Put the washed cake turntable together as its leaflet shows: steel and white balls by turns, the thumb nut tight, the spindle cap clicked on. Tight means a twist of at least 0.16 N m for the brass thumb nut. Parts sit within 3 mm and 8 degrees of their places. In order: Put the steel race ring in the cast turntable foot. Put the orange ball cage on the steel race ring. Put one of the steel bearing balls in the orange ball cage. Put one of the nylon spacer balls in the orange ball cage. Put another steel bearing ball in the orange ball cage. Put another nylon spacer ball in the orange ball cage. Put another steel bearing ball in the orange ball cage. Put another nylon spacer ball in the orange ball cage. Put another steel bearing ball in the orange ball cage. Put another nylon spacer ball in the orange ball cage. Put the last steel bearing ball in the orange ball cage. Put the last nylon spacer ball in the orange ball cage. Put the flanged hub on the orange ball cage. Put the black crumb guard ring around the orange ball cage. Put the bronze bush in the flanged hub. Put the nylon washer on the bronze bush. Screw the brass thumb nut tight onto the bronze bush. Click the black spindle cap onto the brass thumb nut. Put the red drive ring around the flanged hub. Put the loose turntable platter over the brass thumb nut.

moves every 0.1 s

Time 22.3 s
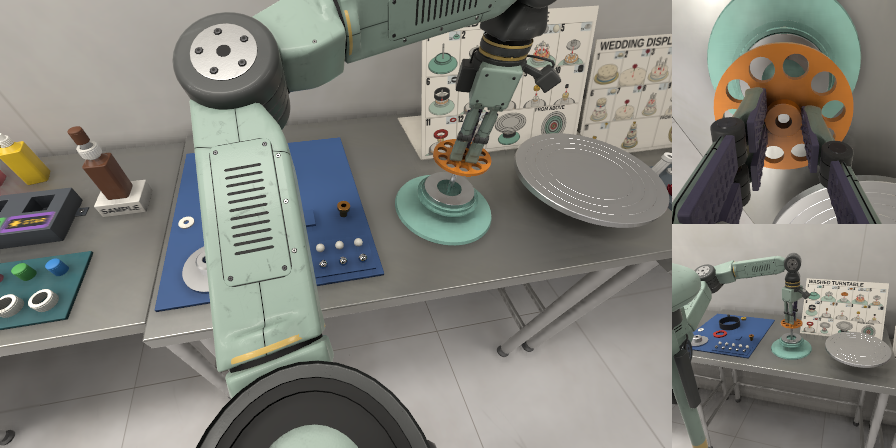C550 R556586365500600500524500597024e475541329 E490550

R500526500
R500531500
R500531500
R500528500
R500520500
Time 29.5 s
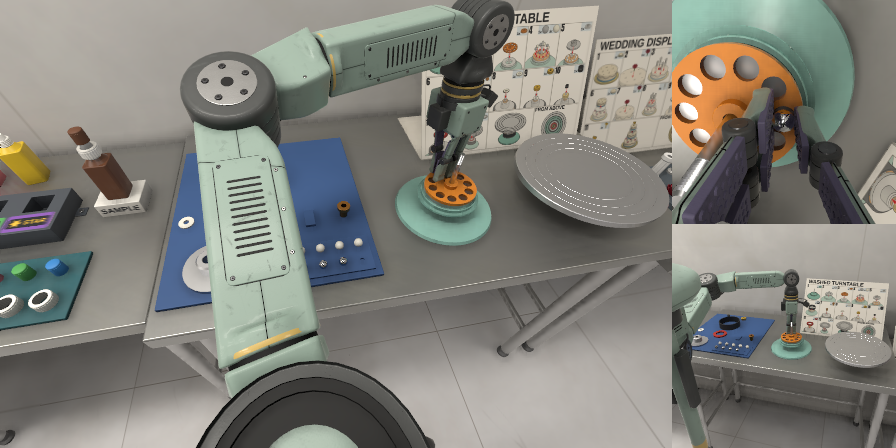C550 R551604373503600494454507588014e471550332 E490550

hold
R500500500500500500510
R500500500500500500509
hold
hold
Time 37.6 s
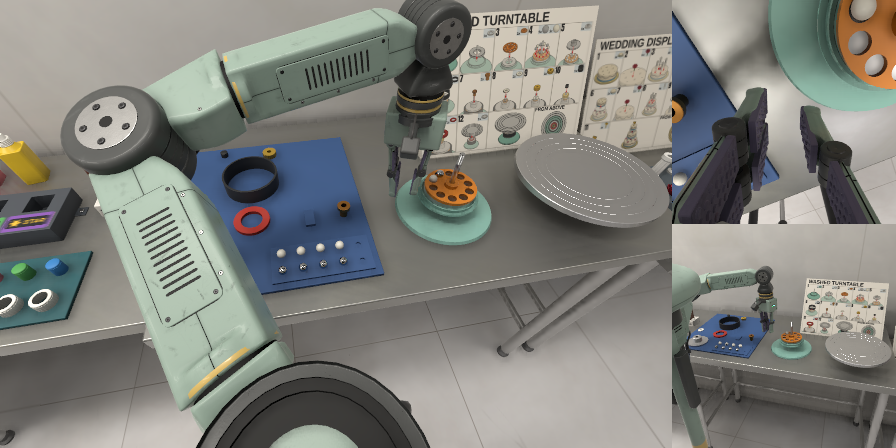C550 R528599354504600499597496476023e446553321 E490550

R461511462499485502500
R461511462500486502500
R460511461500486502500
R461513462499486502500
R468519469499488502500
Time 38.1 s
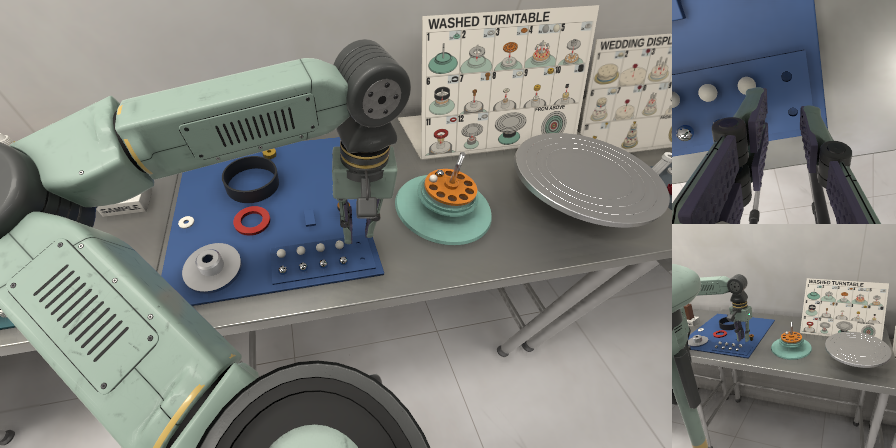C550 R507605333501600501600499502023e425555300 E490550

R477525477499491501500
R487527487499495501500
R495525495
R500515499
hold
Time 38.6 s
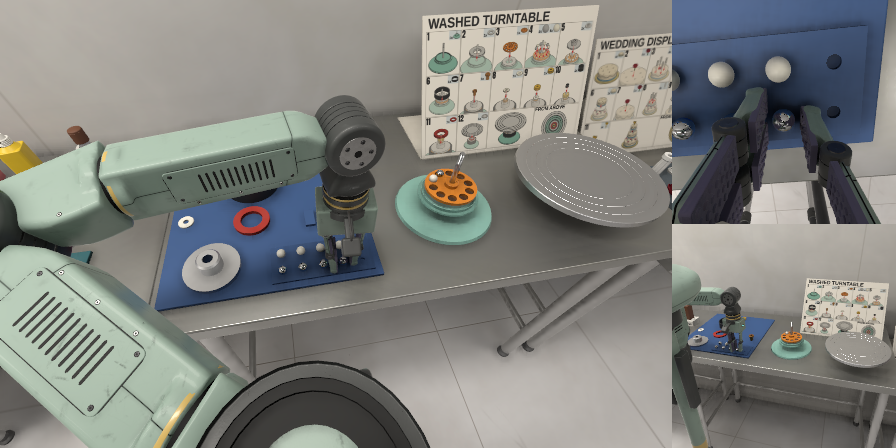C550 R503616328500600500600500508023e419560293 E490550

hold
hold
R500500500500500500488
hold
hold
hold
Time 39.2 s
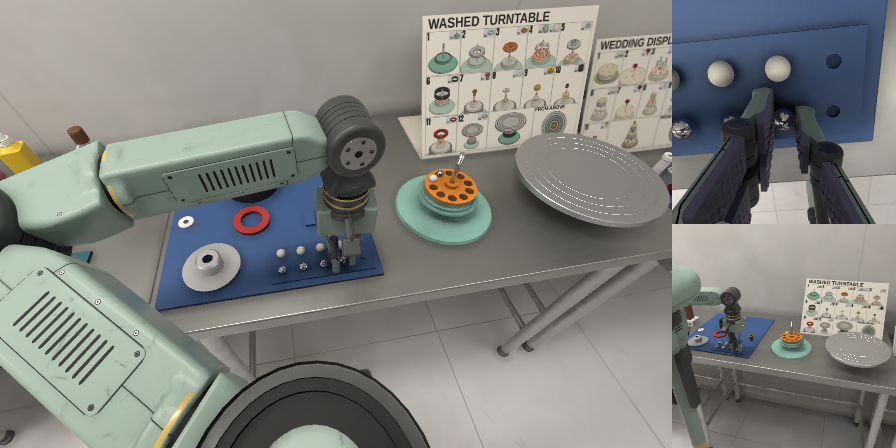C550 R503616328500600500600500508014e420560293 E490550

hold
hold
R500498500500500500496
R500487501
R502475503
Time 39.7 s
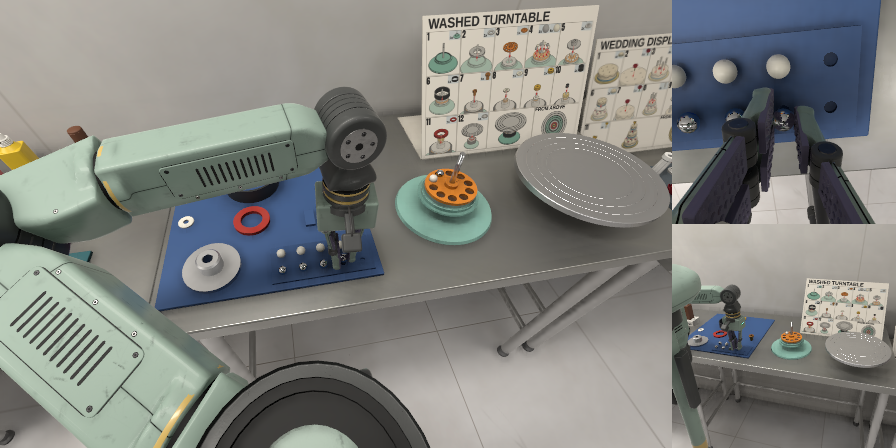C550 R503612329500600500600500508014e420559293 E490550

R511473509500499499500
R522477517e519482521
R532483526500498499500
R539486532500498498500
R542487534500498497500
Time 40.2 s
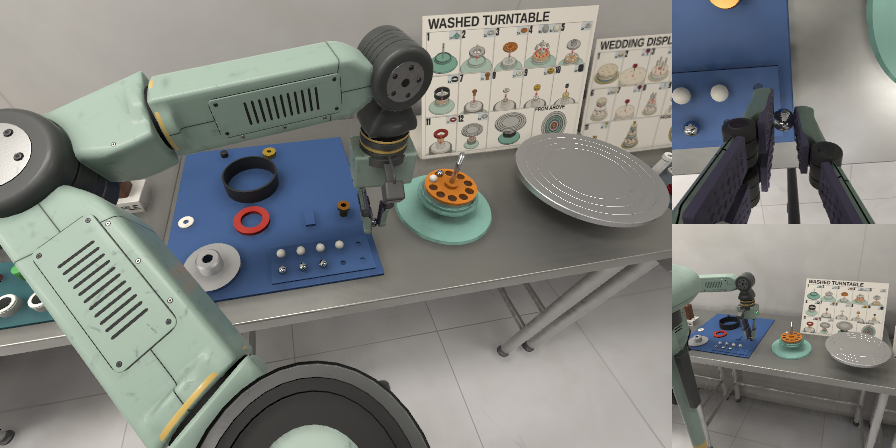C550 R518602341502600499599498511014e431551306 E490550

R542487534501498498500
R541488533502498498500
R540489533502498497500
R538492532501497497500
R536497529
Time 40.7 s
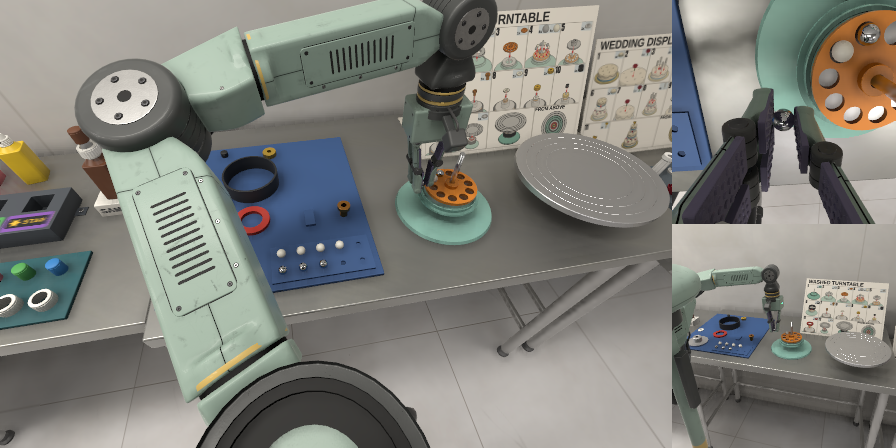C550 R538596357506600500599494515014e452548322 E490550

R527507520501499499500
R518516512
R508518505
R502515502
R500508500
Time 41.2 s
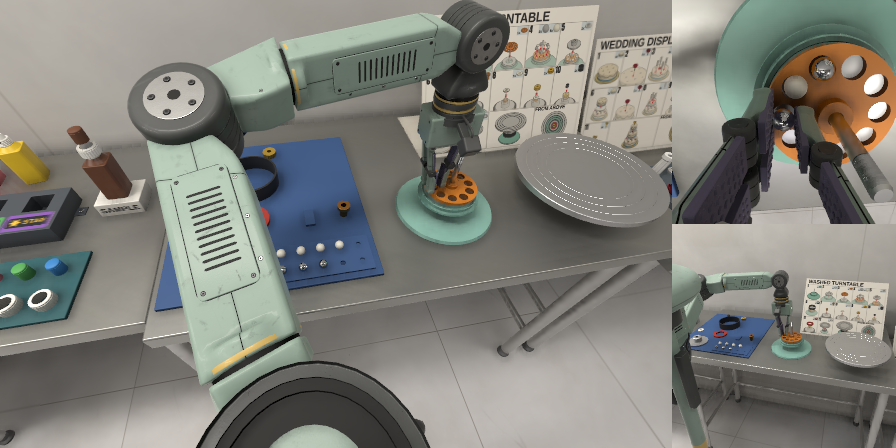C550 R546603363506600501599494516014e460551328 E490550

hold
hold
hold
R500500500500500500510
R500500500500500500509
hold
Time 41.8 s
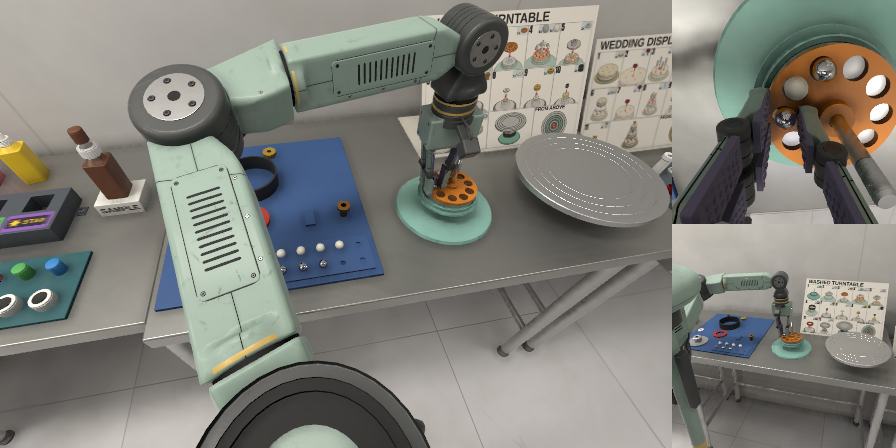C550 R546603363507600501599493516022e460551328 E490550

hold
R499494500
R497484499
R491480497
R484485492
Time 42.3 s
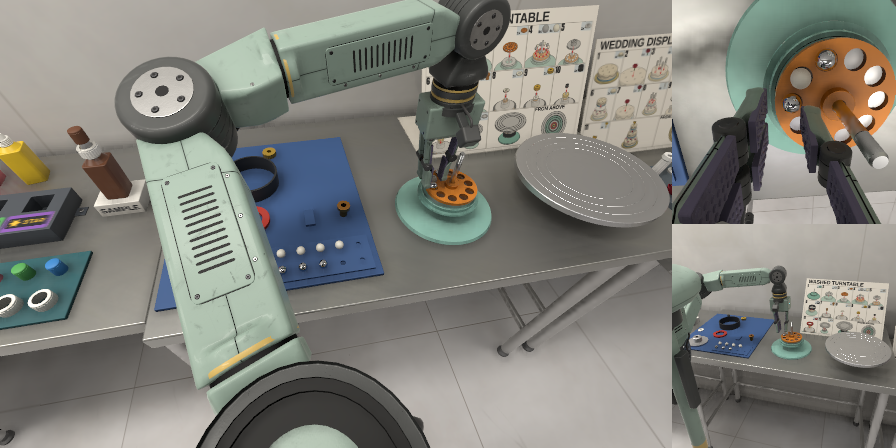C550 R544597362507600501598493516023e458549326 E490550

R475494486500500501500
R466501481e469496480
R461506477499499502500e464499476
R459509476499500502500
R458512476499500502500
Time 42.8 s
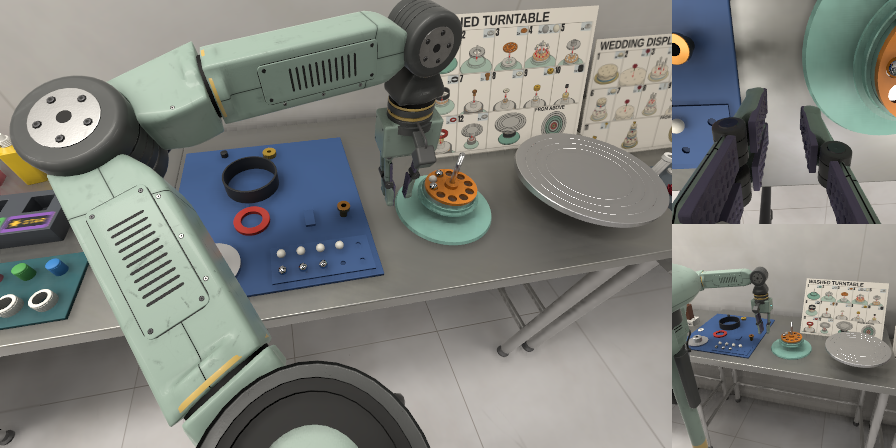C550 R524599351504600501599496516023e442549315 E490550

R457512476499500502500
R459512476499500503500
R461513477
R465517480499500502500
R474524485
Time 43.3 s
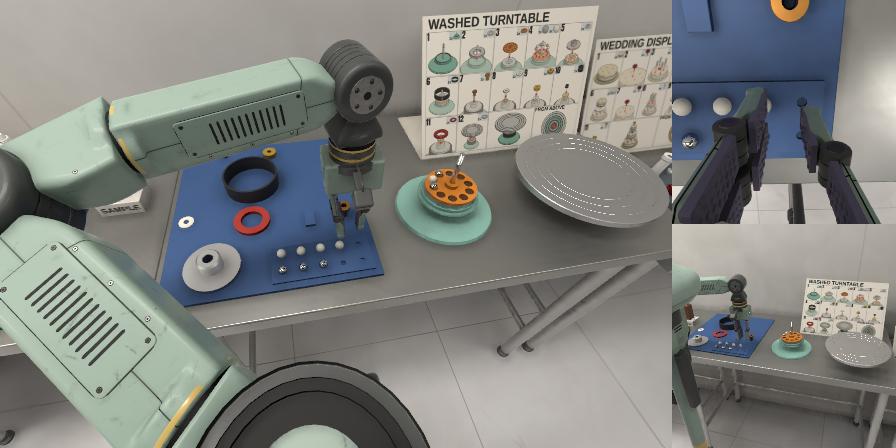C550 R504607339501600501599499516023e424554298 E490550

R484528490
R494525496499500501500
R499516499
R500507500
hold
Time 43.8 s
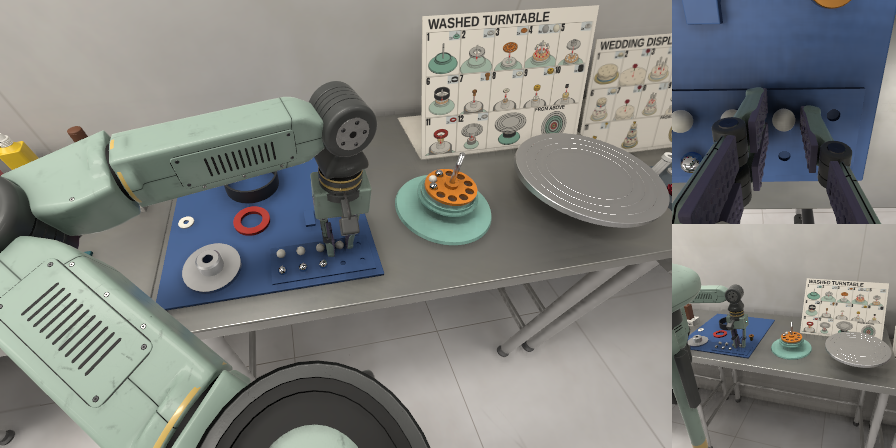C550 R501617337500600500599500516023e421560295 E490550

hold
R500500500500500500488
hold
hold
hold
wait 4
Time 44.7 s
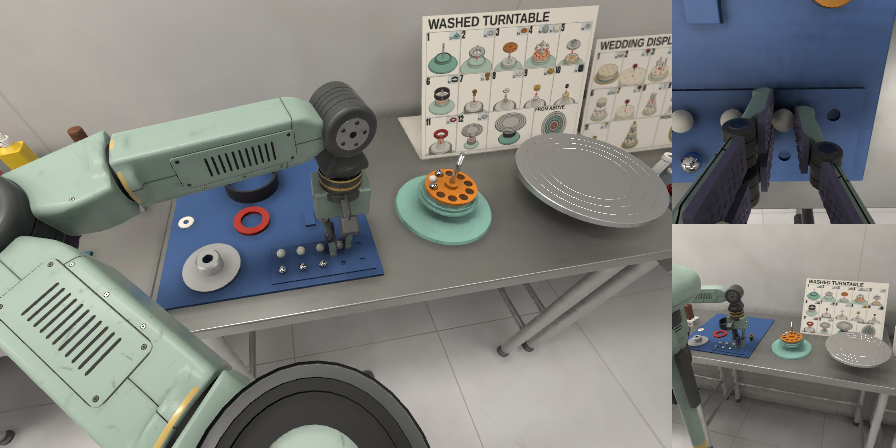C550 R501617337500600500599500516014e421560295 E490550

R500498500
R501487500500500500496
R503476502500499500500
R512474506501495500500
R523476510501491499500
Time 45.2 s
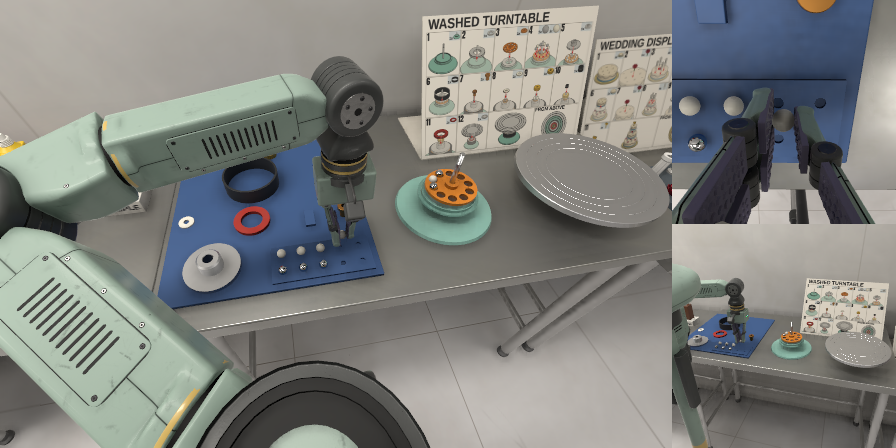C550 R502610338500600500598500518014e423555297 E490550

R534481514500487499500e526478524
R543484518501484498500e533477529
R547487520502483498500e535490534
R547488520502482498500e535500535
R546488519501482497500e537498531
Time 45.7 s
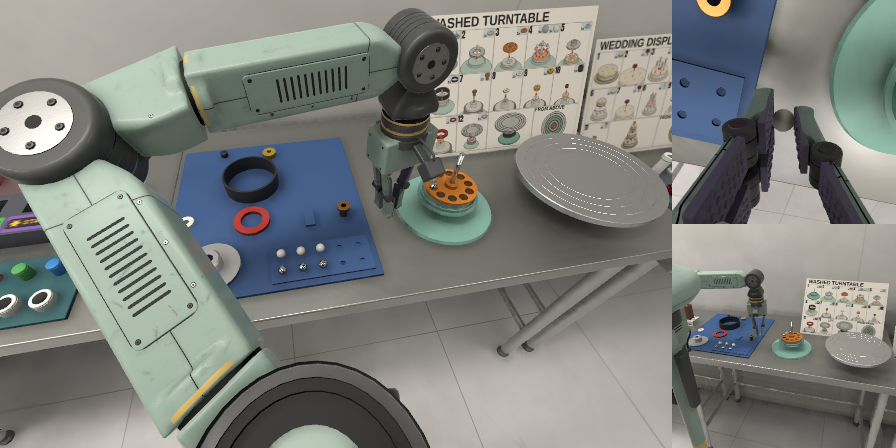C550 R525599348502600502588497547014e441548313 E490550

R547488520501482497500e539503531
R543493518502483498500e537504526
R539499516502485498500
R529507513501490498500
R517515510501495499500
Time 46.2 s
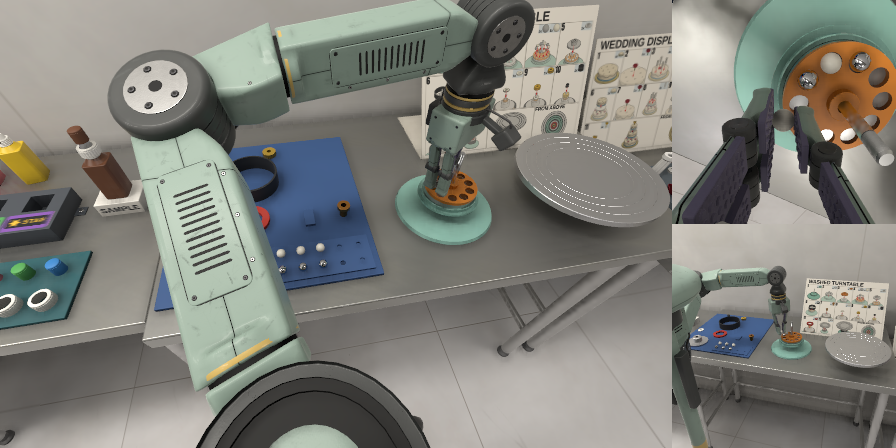C550 R547597357504600504571494570014e459547326 E490550

R507518506
R502515502
R500508500
hold
hold
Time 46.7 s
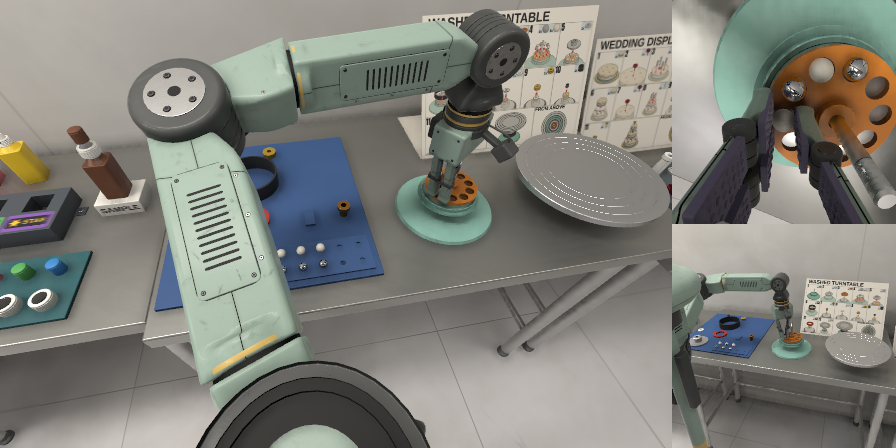C550 R549603358505600505570493571014e460550328 E490550

R500500500500500500510
R500500500500500500509
hold
hold
R500498499
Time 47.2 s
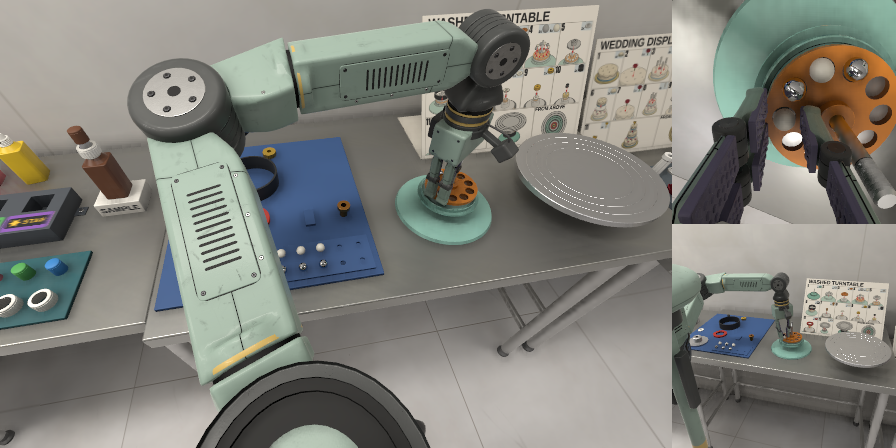C550 R549603358505600505570493571023e460550328 E490550

R498489498
R495480496500498500500
R486482492499494500500
R477490487499491500500
R468498481498487500500
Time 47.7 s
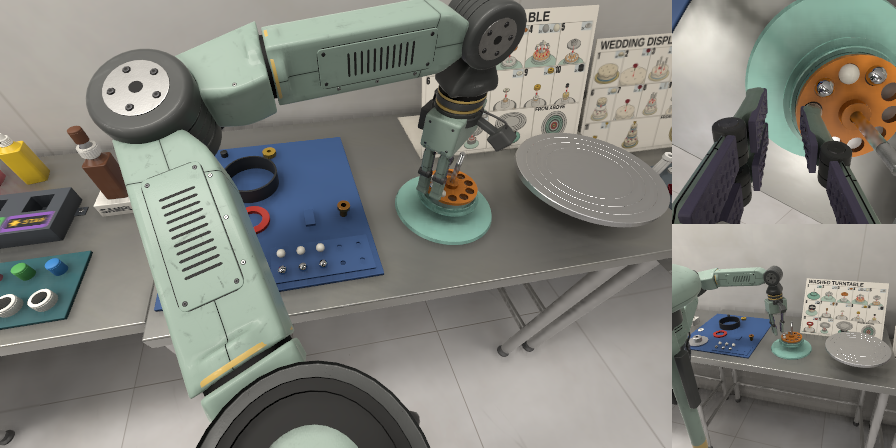C550 R542596354505600505563493578023e455546323 E490550

R463503479498484501500
R459507478498482501500
R459509478498482501500
R459509477498482501500
R460509477498482501500
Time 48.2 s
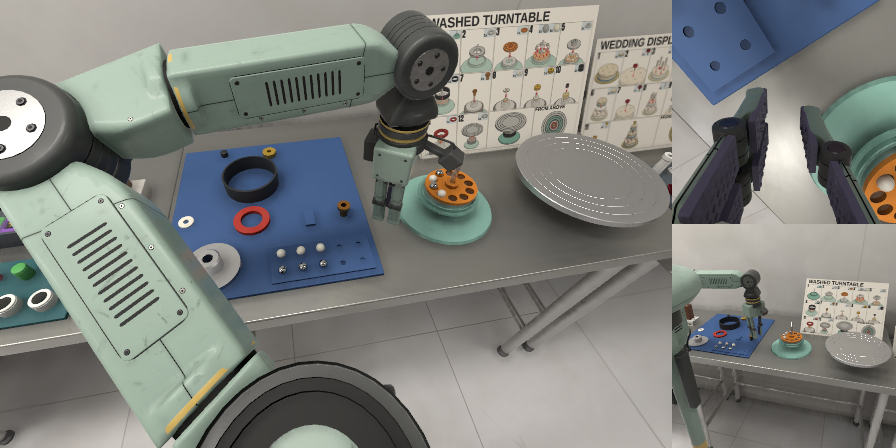C550 R520600341502600503534496594023e436545308 E490550

R460509477498482501500
R460509478498482501500
R459509477498482501500
R461511478498483501500
R468519482498486501500
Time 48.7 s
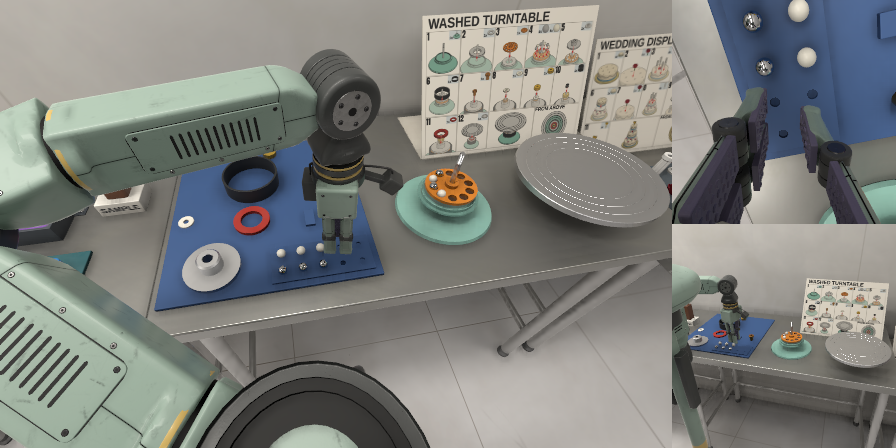C550 R498606329500600501501499600023e420547287 E490550

R477526488498490501500
R487527493499494500500
R495522497
R499512499
R501503501
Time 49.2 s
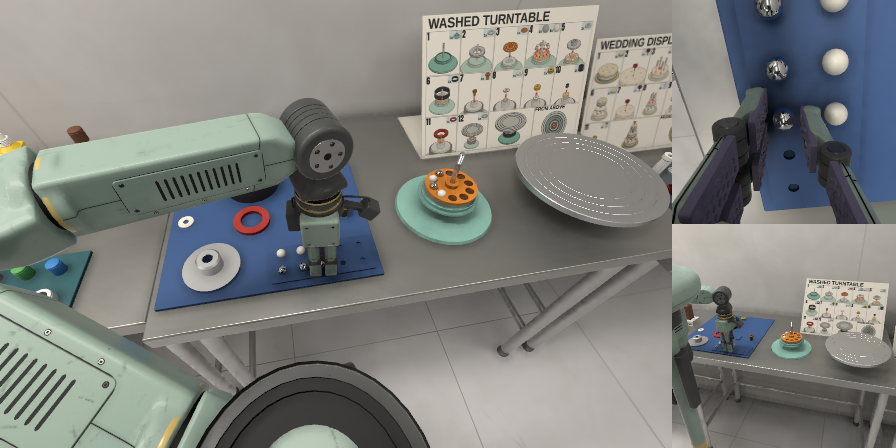C550 R494616327500600500494500600023e416552280 E490550

hold
R500500500
R500500500500500500488
hold
R500500500
hold
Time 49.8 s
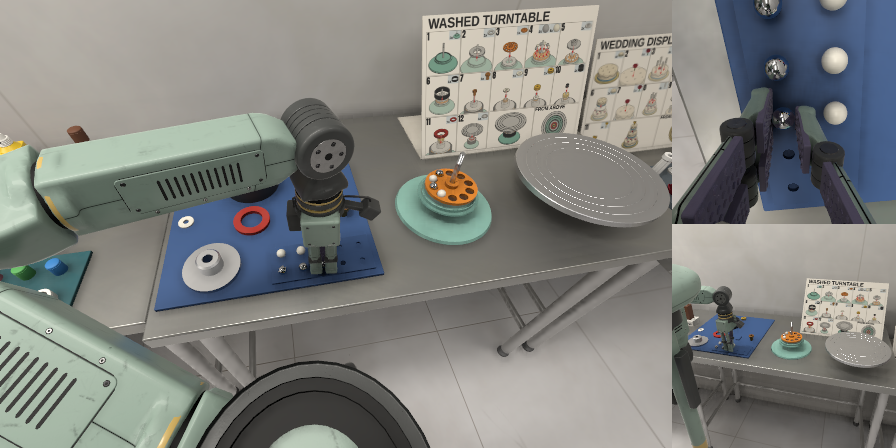C550 R494616327500600500494500600015e416552280 E490550

hold
hold
R500498500500500501496
R500487500500500501505
R503476502500500500500
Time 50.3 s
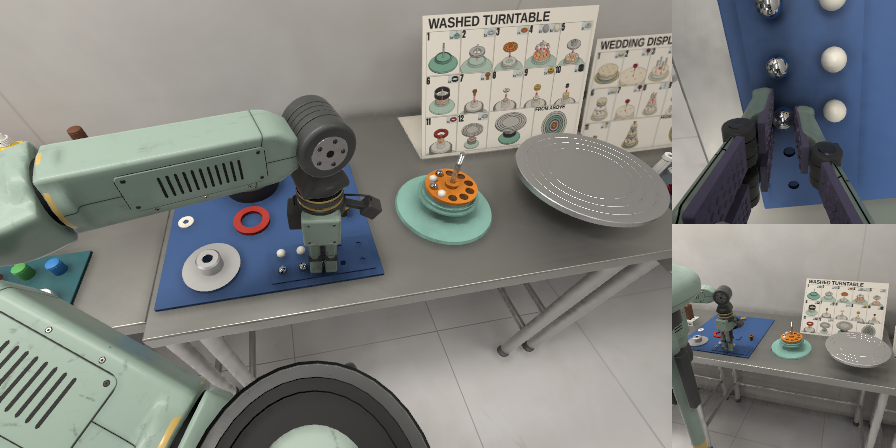C550 R494614327500600500494500600014e416551280 E490550

R513474506500501499500
R525478511500503500500
R537484517501504500500e523499545
R545489521502504500500e528503552
R548491522502505500500
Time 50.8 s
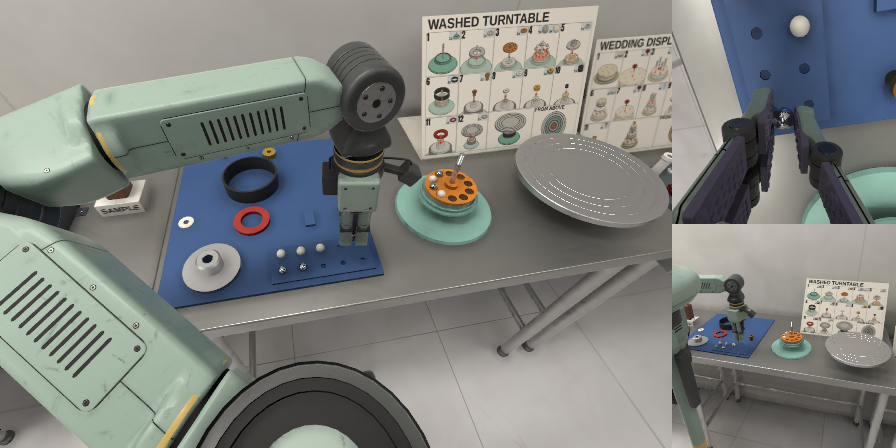C550 R509603334500600501499499600014e426548297 E490550

R549490522502505500500e538498546
R549489522502505499500e539506544
R548491522502505499500e541502538
R550491522503505499500e544495532
R550490522503505499500
